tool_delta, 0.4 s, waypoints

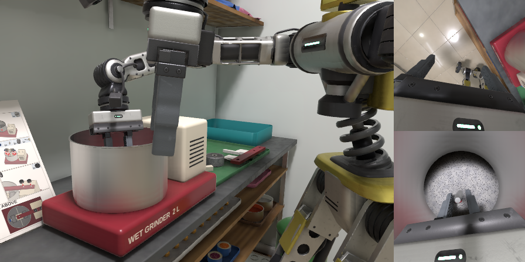R -166 215 659, 15 96 -25, -86 0 -51, 30. L -39 68 338, -10 100 -2, -16 0 99, 110. Base. Camera 348, 0 20 98, 100 -3 0

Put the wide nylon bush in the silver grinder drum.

R528476433499498516500 L500500500
